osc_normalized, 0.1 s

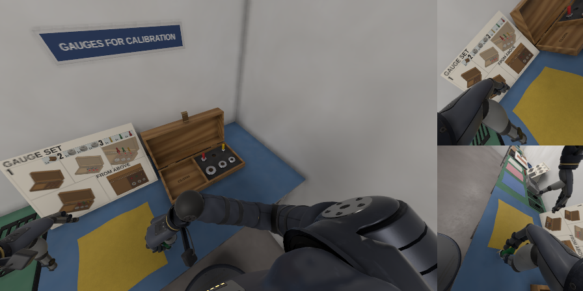R 298 64 86, 0 0 -100, 18 98 0, 4, tips 15 36 124, 24 56 125, 6 55 125, -10 40 61, -21 40 55. L 418 316 153, 0 0 -100, -97 23 0, 96, tips 15 12 123, 21 -105 125, 4 -107 126, -13 -107 122, -28 -105 102. Base. Camera 123 -36 644, 64 -32 -70, -45 -89 0

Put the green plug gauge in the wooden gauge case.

[0.098, -0.096, 0.025, 0.000, -0.002, -0.048, 1.00, 0.000, 0.000, 0.000, 0.000, 0.000, 0.000, 0.000, 0.000, 0.000, 0.000, 0.003, -0.009, 0.000, 0.000, 0.000, 0.000, 0.000, 0.000, 0.000, 0.000, 0.000, -1.00, 0.000, 0.000, 0.000, 0.000, 0.000, 0.000, 0.000, 0.000, 0.000, 0.000, 0.000, 0.000, 0.000, 0.000, 0.000, 0.000, 0.000, 0.000]
